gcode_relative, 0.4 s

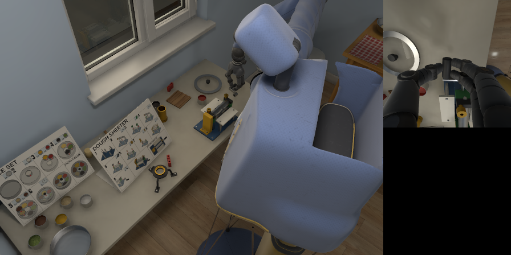R 334 -809 130, 2 -2 -100, -88 47 -2, 15, tips 0 -20 176, 15 17 178, -15 17 178. Base. Camera 46 692 1523, 23 -60 -77, -93 -35 0

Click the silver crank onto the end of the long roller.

G91 G1 X9.9 Y16.3 Z-37.0 A0.7 B0.4 C5.0 S0.1
